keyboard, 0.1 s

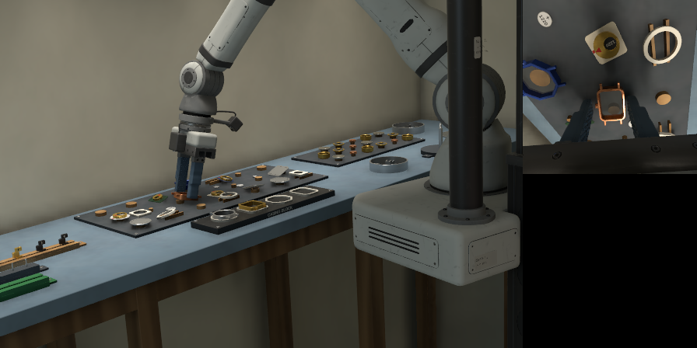R -179 431 1692, -21 97 -13, 54 0 -84, 43. Camera 454, -2 23 97, 100 6 0

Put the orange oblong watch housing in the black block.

> x9
